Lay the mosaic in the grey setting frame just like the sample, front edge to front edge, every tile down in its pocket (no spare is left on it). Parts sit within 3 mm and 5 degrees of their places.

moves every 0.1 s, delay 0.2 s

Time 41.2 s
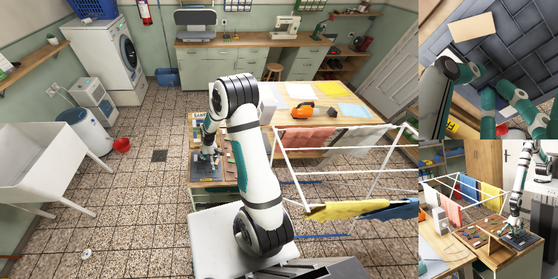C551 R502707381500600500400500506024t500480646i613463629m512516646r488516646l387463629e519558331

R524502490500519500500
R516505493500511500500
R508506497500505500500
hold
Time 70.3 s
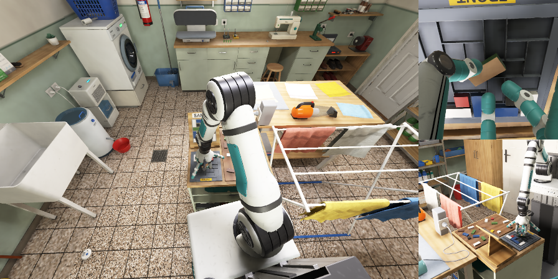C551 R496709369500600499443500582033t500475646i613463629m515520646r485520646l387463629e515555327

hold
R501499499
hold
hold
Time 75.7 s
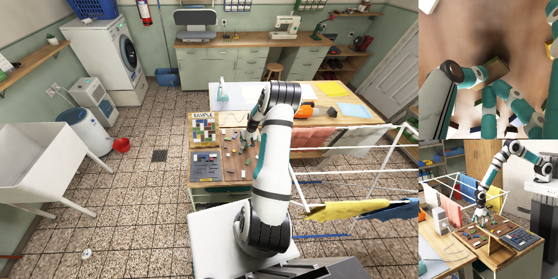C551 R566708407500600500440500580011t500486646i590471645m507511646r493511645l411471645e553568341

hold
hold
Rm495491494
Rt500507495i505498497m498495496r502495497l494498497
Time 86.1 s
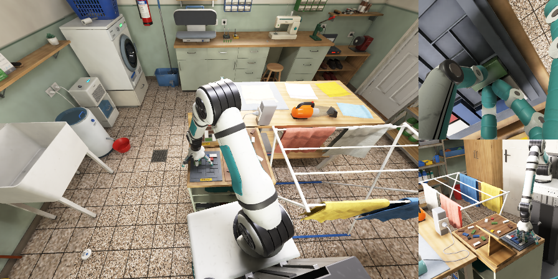C551 R483712376500600500496500600011t500485646i589471645m507511645r493511645l410471645e508562330

R504490499500501500500t500490502i512496491m508510502r492510502l486495489
R509483497500504500500t500495501i510497492m505506501r495506501l491497492
R527482492500513500500m502502500r499502500
R545486487500524500500
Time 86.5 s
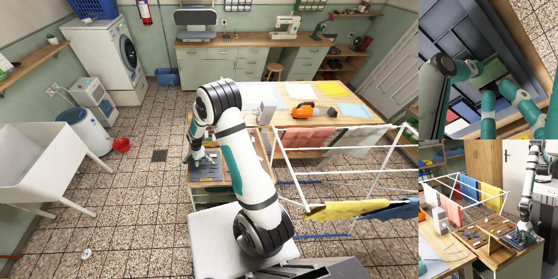C551 R484710376500600500497500600030t500476647i606466635m513519646r487519646l391465633e509561329

R557492484500535500500
R560496483500543500500l498499498
R559499483500546500500
R557499484500547499500
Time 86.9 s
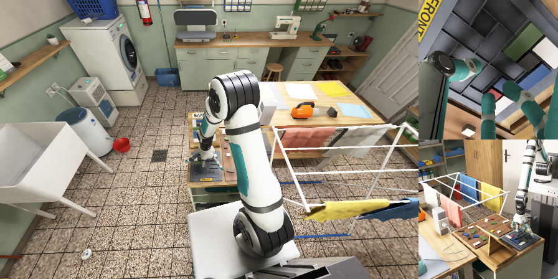C551 R500705371500600500530500595035t500475647i612464630m515521646r485521646l391464633e519553325

R557499484500547499500l496499496
R557500483500546500500
R559501483500544500500
R558502484499541499500
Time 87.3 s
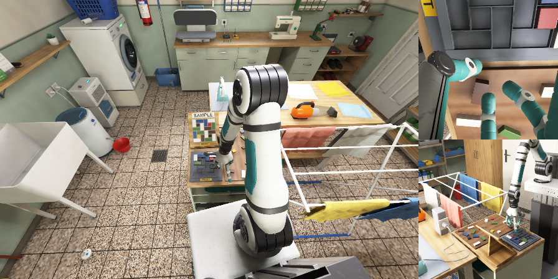C551 R525705364500600500585500552035t500475647i612464630m515521646r485521646l391464632e532549324

R551505486499532499500
R541509488500522499500
R525512492500512499500
R511512496500505499500
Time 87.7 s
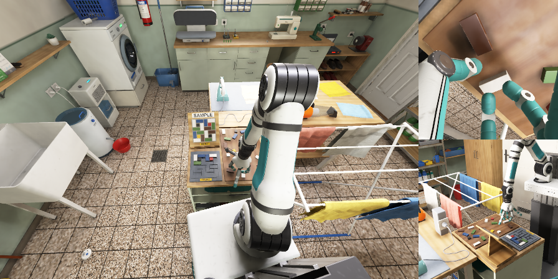C551 R549706358499600500600501495035t500475647i612464630m515521646r485521646l390464632e545548323

R503508499
hold
hold
hold
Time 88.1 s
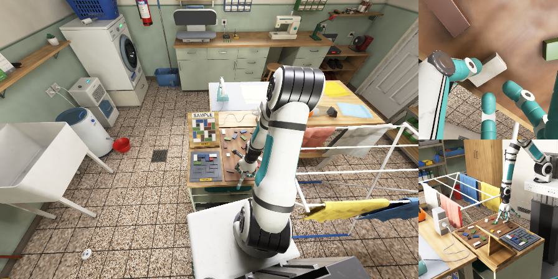C551 R556711356500600500599500483035t500475647i612464630m515521646r485521646l390464632e550551326

hold
R500499500
hold
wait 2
R499504499500499500500t500504500m498498500r501498500
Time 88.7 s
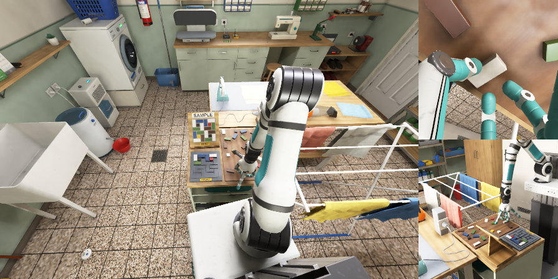C551 R555711356500600500599500483035t500475647i612464630m515521646r485521646l390464632e550551326

R499507499500497500500t500507500m496495500r503495500
R500505499t500510500m494492500r505492500
Rt500506500m494492500r506492500
Rt500506500m497496500r503496500
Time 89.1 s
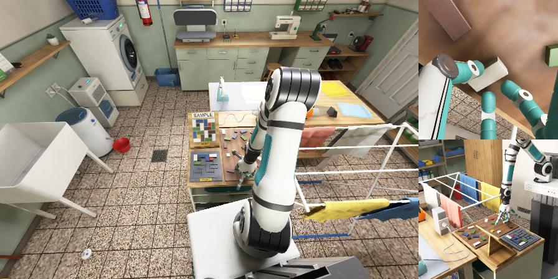C551 R555713356500600500599500486027t500480647i612464630m513518647r487518647l390464632e550552328

Rt500503498m499498498r501499499l497499497
Rt500506496i499500501m497496497r502497497l498500499
Rt500508496i498501502m496494497r504494497l500501500
Rt500507497i496501503m496494497l502501501
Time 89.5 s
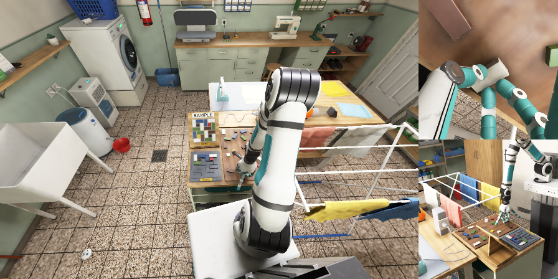C551 R555713356500600500599500486016t500485647i612464630m510514647r491514647l390464632e550552328

Rt500507497i496501504m496493497r504494497l504501503
R500499499t500508496i496501503m496493496r504493496l506501505
R500496499t500509496i494502505m496492496l506502505
R499488499t500510495i494502505m496492495r504492495l506502505
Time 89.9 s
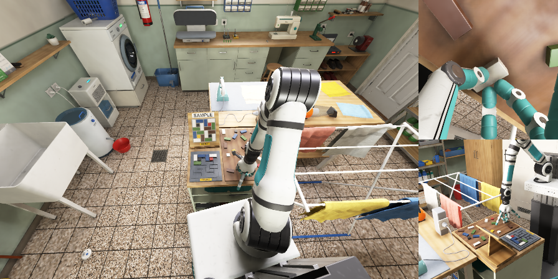C551 R555713356500600500599500486012t500488646i608465634m508513646r492513646l393466634e550552328

R495482501
R478482508500498500500t500512493m495491494r505491495l503501502
R458486515500497500500m495490494r505491494l501500500
R445491520500496500500t500513492r505490494l501500500
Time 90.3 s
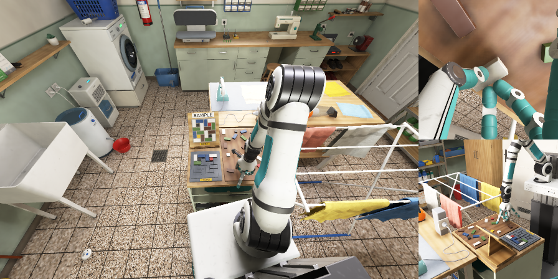C551 R553708357500600500599500486011t500487647i602467638m507512646r493512646l399467639e549549324

R440496522500495500500i499500501m495490494l504501502
R439499522500494501500l506502504
R439499522500494501500l507502504
R440499522500494501500
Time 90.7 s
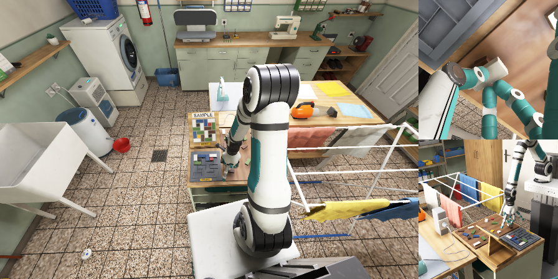C551 R529704366501600500600499493011t500487647i601467640m507512646r493512646l402468641e536548324

R442500521500495501500
R450502518501496501500i499500501l502501501
R460504515501497501500
R475507509l502501501
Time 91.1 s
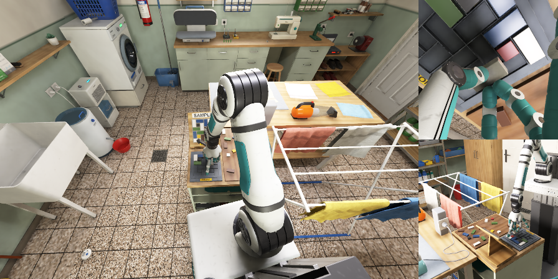C551 R504705375501600500600499501011t500487647i600467640m507512646r493512646l408470644e522553327

R488509505
R497506501
hold
hold
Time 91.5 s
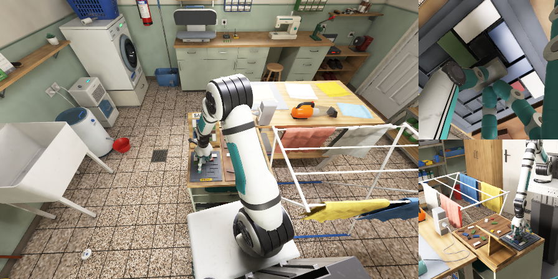C551 R494708379501600500600499503011t500487647i598468641m507512646r493512646l410471645e515558329

hold
R501499500
hold
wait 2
R501500500500499500500
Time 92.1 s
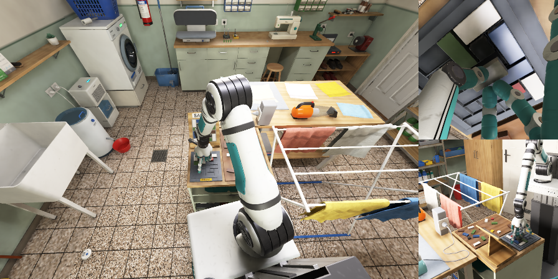C551 R494708379500600500600500503011t500487647i598468641m507512646r493512646l410471645e515558330

R500501500
R500503500
R501504500
R501506499
R501506499
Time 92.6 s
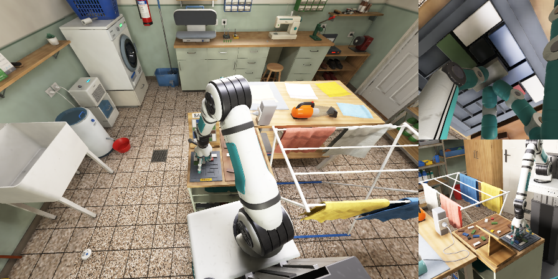C551 R493709379500600500600500504011t500487647i598468641m507512646r493512646l410471645e514559330

R501504499
hold
hold
R501500499i502500498r505491494l501500500
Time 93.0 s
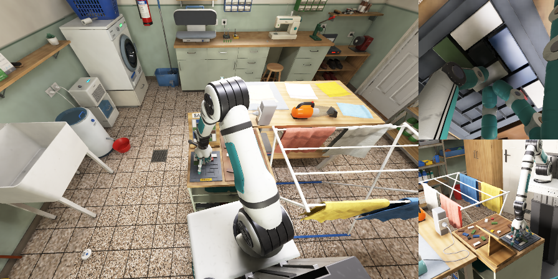C551 R493712379500600500600500504011t500487647i598468641m507512646r493512646l410471645e514561332

Rt500507494i504499497m498494496r502495496l495498497
Rt500496498i511497492m504502499r496502499l487496492
R502497499t500489500m507507501r493507501l483494489
R505489498500498501500t500488502i514495488m508509502r492509502l484495489
R511482496500493501500t500492502i509497492m505507502r495507502l488496491
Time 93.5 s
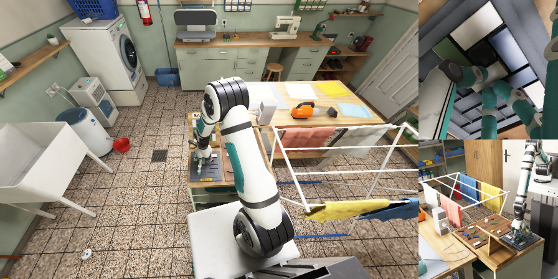C551 R493712379501600500600499504014t500485645i602467639m508513645r492513645l402468640e513561332

R527483490500480500500r498503501
R542488483500466500500m501501500
R546493482500459500500
R542496484500457500500
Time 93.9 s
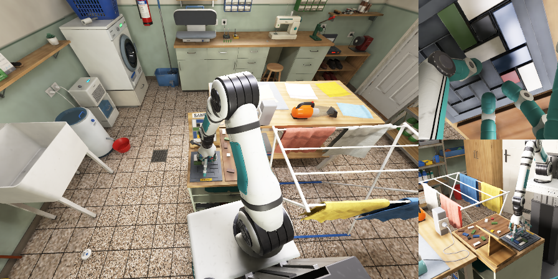C551 R502706376500600500597500525034t500475647i611464631m515520647r485520647l388463630e518556328

R540499484500457499500
R541501484500458499500
R541503484500460500500
R540506484499465500500
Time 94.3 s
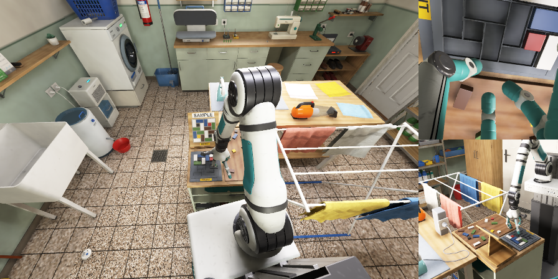C551 R520705369500600500562500578034t500475647i611464631m515521647r485520647l388463630e528551325

R533510487500474499500
R520513492500486499500
R508511496500494499500
R502505499
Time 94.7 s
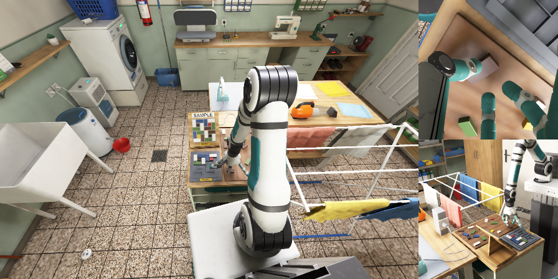C551 R534708363499600500522500598034t500475647i611464631m515521647r485520647l388463630e536550326

R501501499500500500500
hold
hold
R501503499500501500500t500504500m498497500r502497500
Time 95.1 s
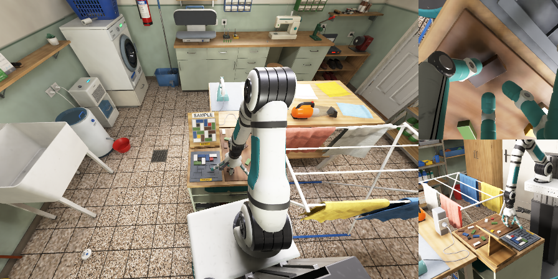C551 R536711363500600500519500598034t500475647i611464631m515521647r485520647l388463630e537552329

R501507499500502500500t500507500m496494500r504494500
R501505499t500510500m494492500r506492500
Rt500506500m497495500r503495500
Rt500506499m497495499r504495499
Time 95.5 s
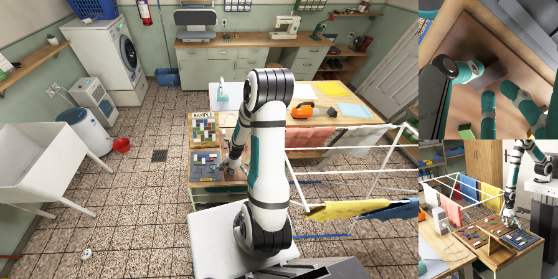C551 R536713363500600500521500598025t500480647i611464631m512517647r488517647l388463630e537553330

Rt500504498m498497498r502496498
Rt500506496i499500501m497496497r503495496l501501501
Rt500507497i498501502m496495497r504494497l503501503
Rt500506497i496501503m496495497r504494497l504501503
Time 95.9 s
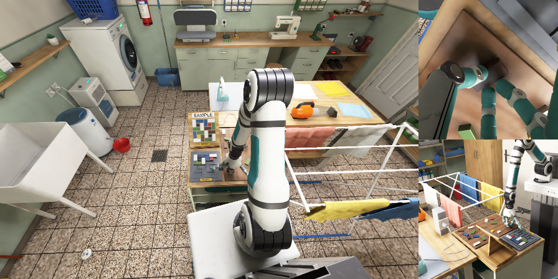C551 R536713363500600500521500598014t500486646i611464631m509513646r491513647l388463630e537554330

Rt500507497i496501504m497494497l504501503
R501499499t500507496i496501503m497493497r504493496l503501503
R501496499t500508495i494502504m496493496r504492495l506502505
R500489500
R495482502t500510494i494502504m496492495r505491495l504501503
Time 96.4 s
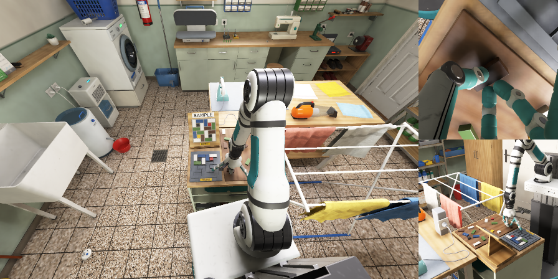C551 R536713363500600500521500598012t500487646i607465635m508513646r493512646l394465635e537553330

R478481509500496500500t500511494i494502504m496491495r505491495l501500501
R460485517500491500500t500512493i494502504m495491495r505490494l501500500
R449491522500488500500t500513492i493502504m495490494r506490493
R446497523500487500500i494502503l501501501
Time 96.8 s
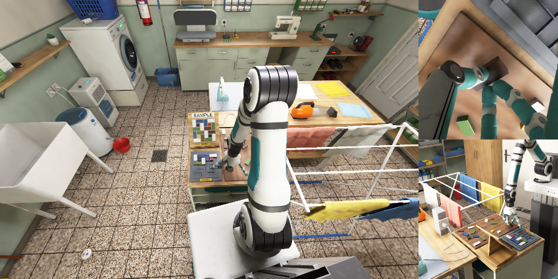C551 R531707365500600500519500598011t500486646i599467639m507512646r493512646l398467639e535550326

R452501520500489501500i495502503l499500499
R462503516500492501500
R477506509500495501500i497501501
R489509504i498501501l503501502
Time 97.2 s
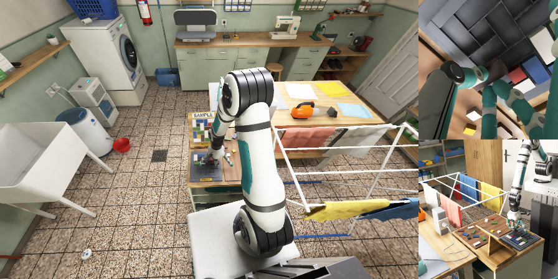C551 R510705374501600500501500600011t500486646i592470644m507512646r494512646l401468641e524553327

R497506501l505502503
hold
hold
Rl502501501
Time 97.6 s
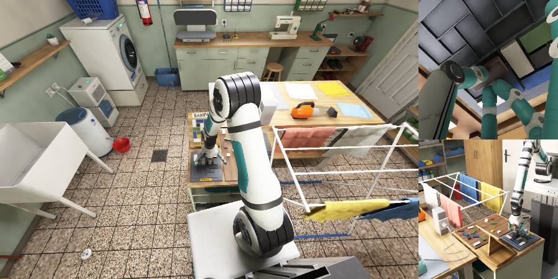C551 R503708377500600499497501600011t500486646i590471645m507512646r494512646l403469642e519557330

R501500500
R501503499501499500500l502501501
R502505499
R502507499l502500501
R502507499
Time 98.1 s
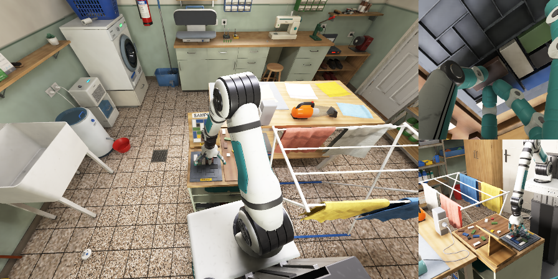C551 R503709377500600500496500600011t500486646i589471645m507512646r494512646l407470644e519557330

R501505499
hold
hold
Rm495491494r505491494l501500500
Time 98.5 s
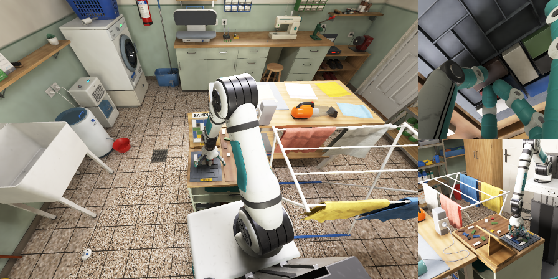C551 R503712377500600500496500600011t500486646i589471645m507511646r494511646l408470644e519559332

R501500499t500508494i506498497m498495496r502495496l495499497
R501499499t500497498i513496492m504503499r496503499l487496492
R501497499t500490500i516495490m507508501r492508501l484495490
R504490500500499500500t500489502i515495489m508509502r491509502l486495490
R509484500500497500500t500492502i512496490m505507502r494507502l490497492
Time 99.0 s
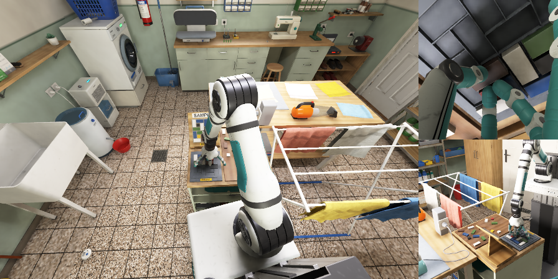C551 R503712377500600500496500600012t500485645i595469642m507512645r493512645l404469642e518559332

R526483500500491500500m502503501r498503501
R545487500499484500500l496499497
R558492501499476500500
R562496501500471500500
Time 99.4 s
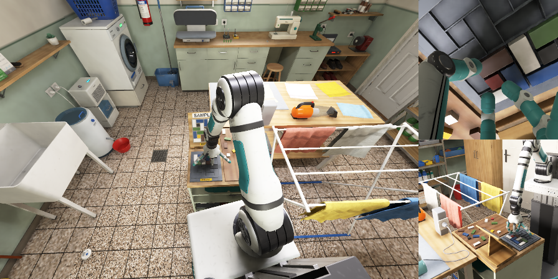C551 R508707377500600500489500599034t500475647i611464630m514520646r485520647l389464631e523555329

R563499501500467500500
R564500500500466499500
R563501500500468499500
R560502500500471499500
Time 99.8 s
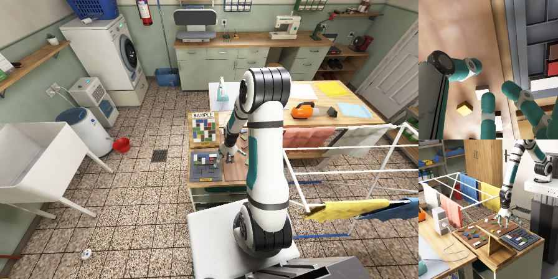C551 R533705378499600500450500587034t500475647i612464629m515520647r485520647l388464630e537553329

R551505501500478499500
R540509501500485499500
R524512500500492499500
R510512499501497499500
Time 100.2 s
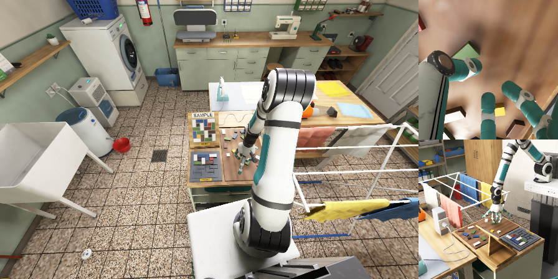C551 R558706378499600500419500559034t500475647i612464629m515520647r485520647l388464630e550554330

R503508499
R501502499500500500500
hold
hold
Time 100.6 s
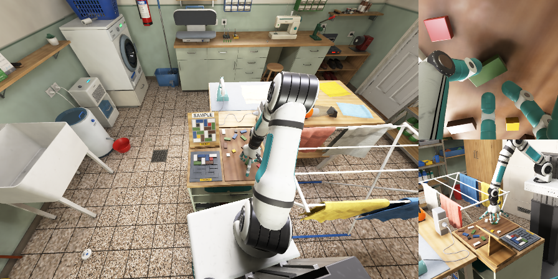C551 R565711378500600500415500552034t500475647i612464629m515520647r485520647l388464630e554558332

hold
hold
R499500499
hold
hold
